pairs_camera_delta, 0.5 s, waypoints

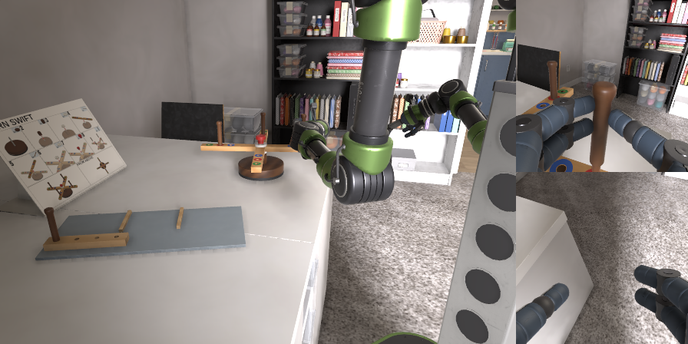R 504 -141 1319, -17 40 90, 97 -10 22, 59, tips 0 -39 145, 12 37 146, -12 37 146. L 163 -170 1284, -18 -28 94, 98 -7 17, 10, tips 0 14 145, 12 -14 146, -12 -14 146. Base. Camera 511, -1 -93 -37

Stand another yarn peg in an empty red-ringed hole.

R: position x=+0 y=+0 z=+0 grip=+1 thumb thumb_x=+0 thumb_y=+0 thumb_z=+0 index index_x=+0 index_y=+0 index_z=+0 middle middle_x=+0 middle_y=+0 middle_z=+0 | L: position x=-2 y=+14 z=+0 rotation rx=+0.4 ry=+0.1 rz=-0.2 grip=-10 thumb thumb_x=+0 thumb_y=-9 thumb_z=-4 index index_x=+0 index_y=+8 index_z=-3 middle middle_x=+0 middle_y=+8 middle_z=-3 | base forward=+0 left=+0 turn_left=+0.0
